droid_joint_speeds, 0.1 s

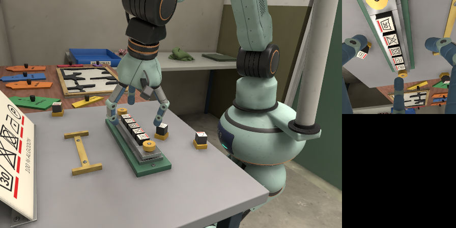R joints -39 23 91 -23 66 74, 416 259 99, 8 -25 -96, 90 -40 18, 91, tips 0 -59 147, 44 25 147, -44 25 147. Torso joints 228. Base. Camera 443 774 323, -20 -90 -39, -98 19 8

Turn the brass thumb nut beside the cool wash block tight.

[0.00, -0.01, -0.02, 0.14, -0.03, -1.74, 0.50, 0.000, 0.027, 0.000, -0.031, -0.019, 0.000, 0.031, -0.018, 0.000, 0.000, 0.000, 0.000, 0.00]
